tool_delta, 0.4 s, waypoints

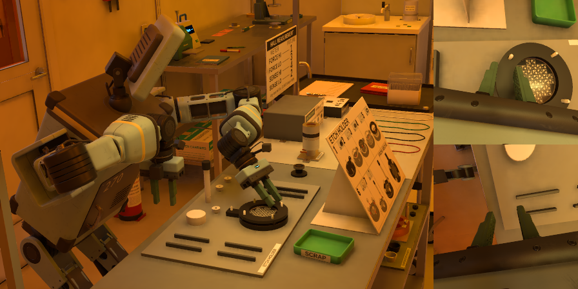R -174 715 1552, 1 100 -1, 94 -1 -34, 38. L 130 783 1663, 54 71 -45, -64 0 -77, 27. Base. Camera 832, -2 34 94, 100 5 0

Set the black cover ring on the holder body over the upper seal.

R500500500 L499500501500500500517 B500500500
